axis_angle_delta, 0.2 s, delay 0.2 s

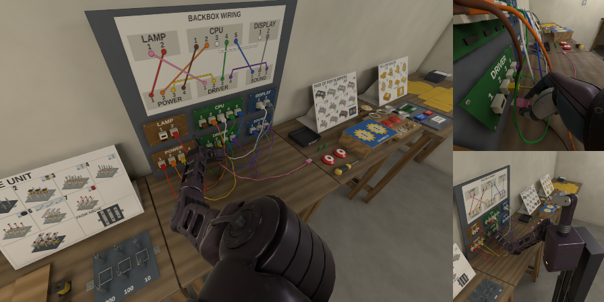R 410 -631 971, 49 -49 -72, -75 -66 -7, 8, tips 11 24 105, 13 52 106, 5 38 52, -8 36 47, -18 35 43. Base. Head -65 43. Camera 86 -78 1578, 31 -66 -68, -90 -43 0

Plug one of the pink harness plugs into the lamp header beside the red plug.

position: -0.3 0.3 0.0; gripper: 0.0; thumb: 0.3 1.2 -0.3; index: 0.3 -1.2 -0.4; middle: 0.0 -0.1 0.1; ring: 0.0 0.0 0.0; little: 0.0 0.0 0.1
base: 0.0 0.0 0.0
